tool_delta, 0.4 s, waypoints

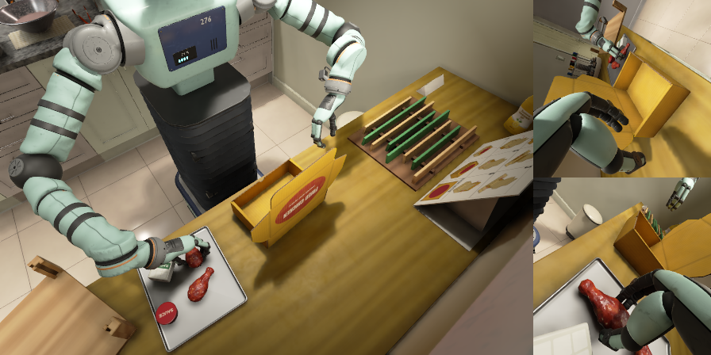R -202 678 237, 12 99 -6, 86 -7 51, 37, tips 13 14 104, 18 63 106, 4 64 105. L 142 551 510, 23 94 -25, 69 3 72, 40, tips 13 -13 104, 18 -65 105, 4 -65 106. Base. Camera 1445, -2 82 57, 100 3 0

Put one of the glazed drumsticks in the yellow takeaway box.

R495509450501500502485t501510499i500493499m500496499 L500500500500500500499t499500500i500500500m500500500 B500500500
